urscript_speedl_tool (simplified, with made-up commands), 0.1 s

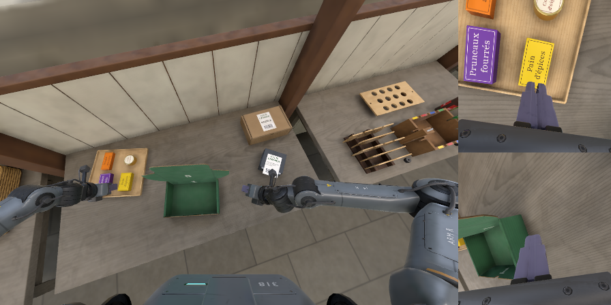R 72 701 97, -49 83 27, 84 54 -11, 0. L -550 734 110, -2 97 26, 100 0 6, 3. Base. Head 0 69. Camera 841, 0 93 36, 100 0 0

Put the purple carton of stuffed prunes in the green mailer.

right: speedl(in_tool([0.000, 0.000, 0.000, 0.00, 0.00, 0.00]), a=5)
right: rq_move(255)
left: speedl(in_tool([0.023, -0.105, 0.030, 0.01, 0.00, -0.04]), a=5)
left: rq_move(137)
set_base([0.000, 0.000, 0.00])
set_head([0.00, 0.00])
